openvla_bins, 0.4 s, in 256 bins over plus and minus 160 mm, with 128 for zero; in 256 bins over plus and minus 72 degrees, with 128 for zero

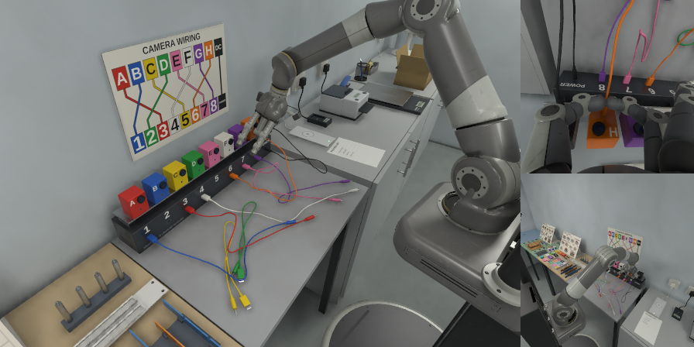R 7 -134 1119, -28 73 62, -49 45 -75, 0, tips 0 -14 158, 30 116 164, 0 8 159, -30 115 164. Base. Camera 1558, 1 -80 -60

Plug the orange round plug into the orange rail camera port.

133 129 123 128 130 129 5 128 122 129 128 132 124 128 137 129 128 133 124 128 128 128
